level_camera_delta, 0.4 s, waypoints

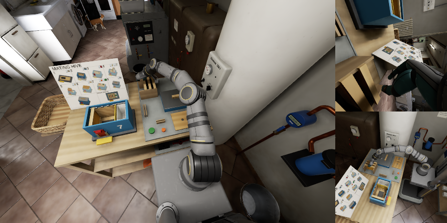R -186 541 659, -13 82 56, -97 0 -24, 11, tips 13 23 105, 13 56 105, 5 36 62. Base. Camera 695, 0 82 58, 100 0 0

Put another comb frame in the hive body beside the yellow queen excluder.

R511502515501500500501t500500500i500500500m500501500 B500500500
